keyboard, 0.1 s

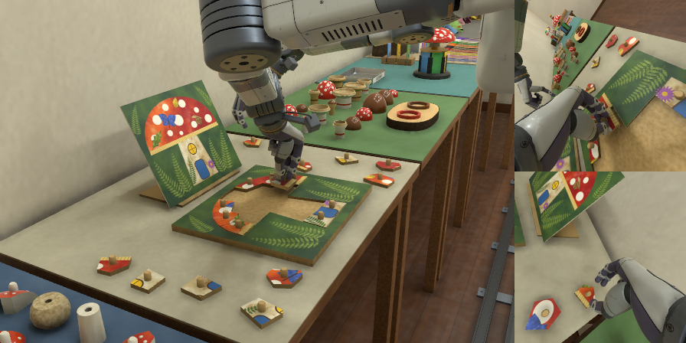R -22 418 1372, 0 100 -1, -98 0 -18, 34, tips 15 22 124, 23 71 125, 6 71 125, -10 40 66, -22 39 59. L 47 434 1041, -15 99 9, -56 -1 -83, 4, tips 15 -35 124, 24 -54 126, 6 -54 126, -10 -40 61, -21 -40 55. Base. Camera 483, -1 38 92, 100 2 0

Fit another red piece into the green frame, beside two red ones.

R> f2 L> x4
